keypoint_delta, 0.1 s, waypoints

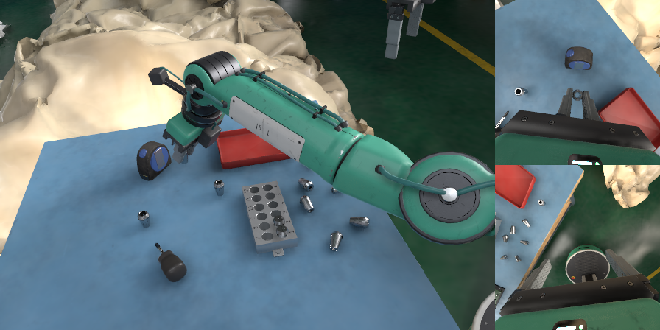R 279 326 769, 0 100 0, 58 0 82, 110. L -160 466 634, -41 87 28, 58 1 82, 20. Camera 545, -5 62 78, 100 7 0

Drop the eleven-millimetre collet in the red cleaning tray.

R500500500499500500499500500 L521499512489499485512500517
